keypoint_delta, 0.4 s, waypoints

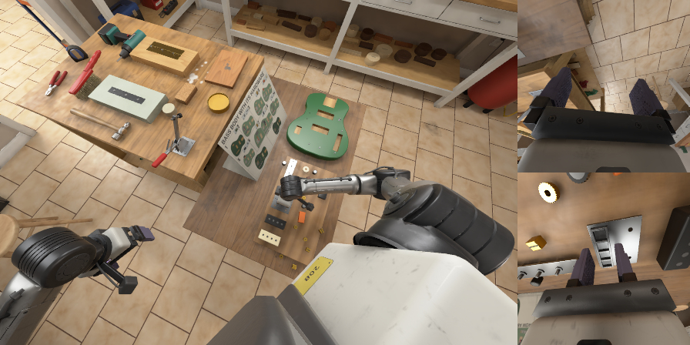R 115 765 158, 0 100 0, -39 0 -92, 34. L -338 494 -31, 0 100 0, -75 0 -66, 94. Base. Camera 809, 0 94 34, 100 0 0

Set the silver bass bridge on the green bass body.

R500515500500499500499499500 L500500500 B500500500
